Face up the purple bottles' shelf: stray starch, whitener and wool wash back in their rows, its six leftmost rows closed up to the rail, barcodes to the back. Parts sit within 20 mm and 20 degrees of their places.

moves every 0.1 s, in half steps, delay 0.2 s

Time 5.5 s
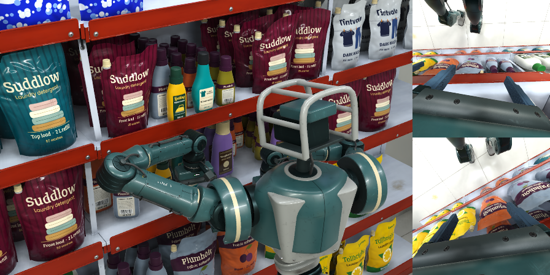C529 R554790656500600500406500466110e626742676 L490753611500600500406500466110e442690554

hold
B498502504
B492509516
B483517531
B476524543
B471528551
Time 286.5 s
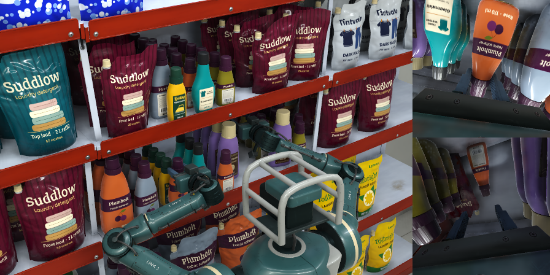C529 R525733725457504590410500457061e616757661 L476735634447514583416500446040e440754561

R474506531 L500500500
R486502513
hold
hold
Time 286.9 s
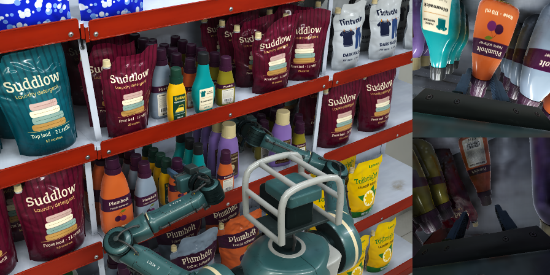C529 R518734735458504591409499458061e608757662 L476735634446514583416500446040e440754561

R498500499
hold
R494502506 L502502501
R486502517499500497500 L503508499
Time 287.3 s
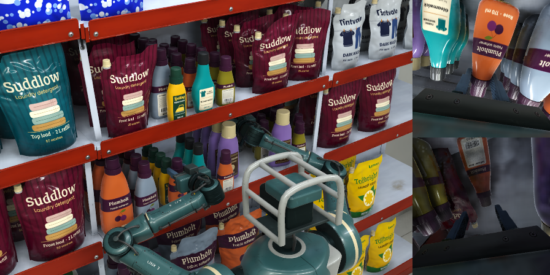C529 R518734735458504591409499458061e608757662 L476735634446514583416500446040e440754561

R475502532 L503518499
R466500545 L500526500
R464502549e444488501 L500528500
R470502543 L502522501
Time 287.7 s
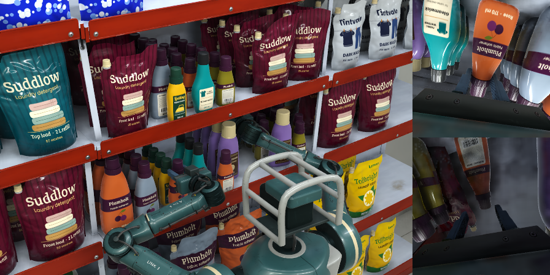C529 R514734740458505591409500458061e601757663 L476738634446514583416500446040e440756561

R479498530 L502516501
R487500520 L502512501499500502500
R494500510
R498498504
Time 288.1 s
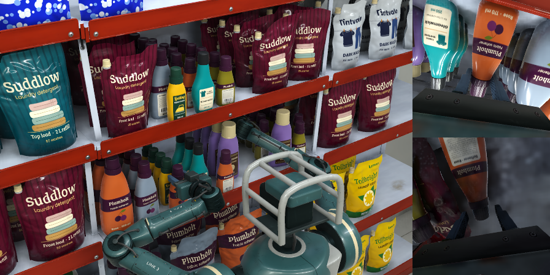C529 R508735748458505591409500458061e593755662 L476742634446514583416500446040e439758561

hold
hold
R500500500500500500460 L500504500498500499522
R500500500500500500460
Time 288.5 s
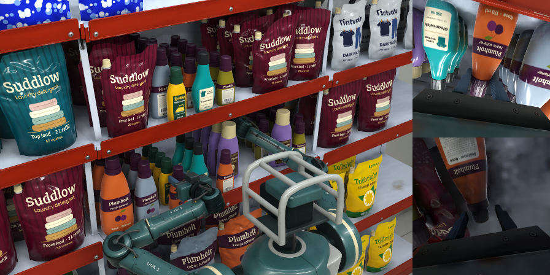C529 R507734749458505591409500458061e592755662 L476742634446513583416500446040e439758561

R500500500500500500460 L500502500
R500500500500500500460
R500500500500500500464
hold
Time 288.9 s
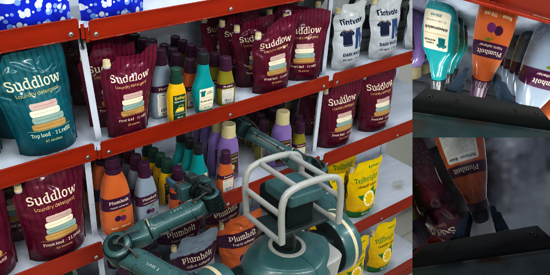C529 R508734749458505591409500458033e592755662 L476743634446514583416500446062e439758561

hold
hold
R504488493 L508500486
R511474481500498500500 L520498472
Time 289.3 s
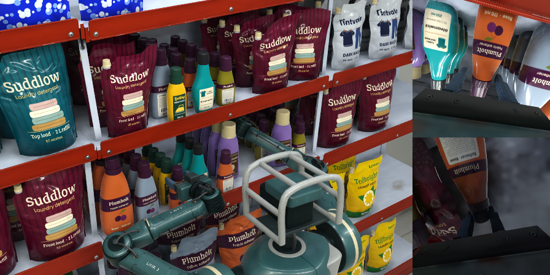C529 R508734749458505591409500458032e592755662 L476743634446514583416500446062e439758561

R528458454500496500500 L536496463e510474510
R548456426500496500500 L549496465500502500500e517454511
R559464405500494500500 L562498486500504500500e530440521
R565472394500492500500 L572498515500506500500e544432531
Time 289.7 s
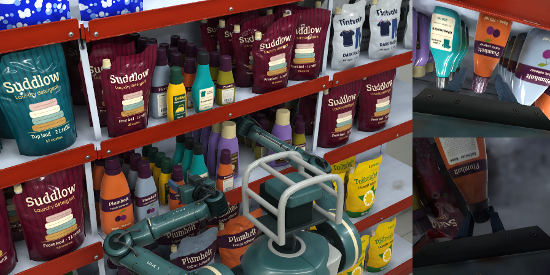C529 R511729742457506590410501457032e601753662 L481743628447514583416500446062e441753562

R567478391500492500500 L590498540500508500500e564416538
R567482391500494500500 L603500557500508500500e583406539
R568482389500494500500e583498473 L609500563500510500500e596404533
R570482390500494500500e581498469 L606498561500510500500e598424529
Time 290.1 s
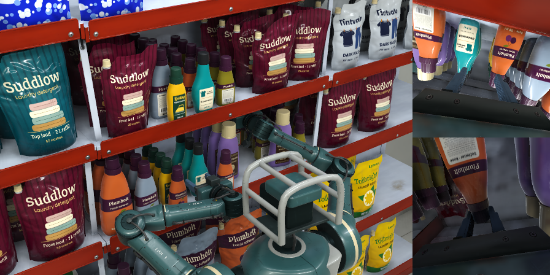C529 R525724720452506588412501452032e621753659 L498742633451514586413500450062e454735570

R568484389500492500500e576500466 L593498551501510498500e583460532
R568484389500492500500e569502465 L577500543499510497500e563490535
R567484391500494500500e563502464 L552500531e541500525
R565484394500494500500e557502463 L531500517500504500500
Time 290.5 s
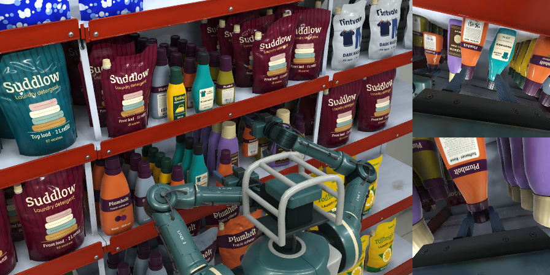C529 R540720696448506585415501447032e637753652 L519743645456514589410500456062e472725577

R556486407500494500500 L514500508
R546488425500494500500
R531492448
R519494469
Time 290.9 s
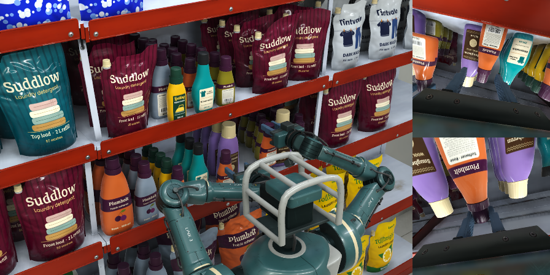C529 R553718675444506583417501444032e647754645 L525743648458514590409500458062e476725579

R508496486
R502498497
hold
hold
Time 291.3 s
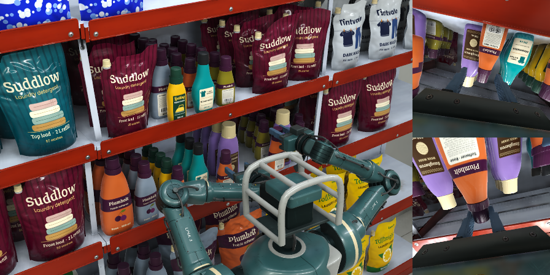C529 R557717669443506582418501443032e649754644 L525743648458514590409500458062e476725579

hold
L491500511
L482500524
L471500536
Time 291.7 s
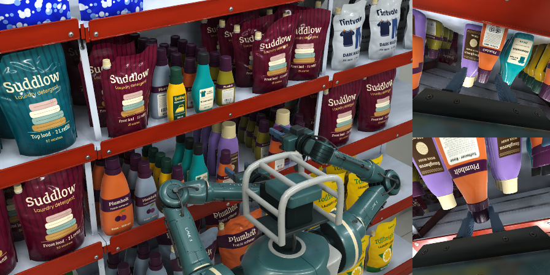C529 R557717669443506582418501443032e649754644 L525743648458514590409500458062e475726579

L464498544500502500500
L467498543
L473500536e489504499
L483500523
